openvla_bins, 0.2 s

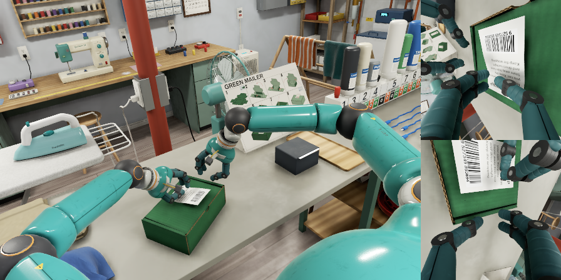R -7 105 950, -34 67 65, -81 -57 16, 24, tips 0 -21 146, 12 20 147, -12 20 147. L -87 147 920, 48 27 83, -34 93 -11, 8, tips 0 14 146, 12 -11 147, -12 -11 147. Base. Camera 674, -9 -86 -49

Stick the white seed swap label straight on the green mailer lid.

129 133 134 128 128 129 48 128 128 128 128 128 128 128 128 128 128 125 127 128 128 128 65 128 127 128 128 128 128 128 128 128 128 128 128
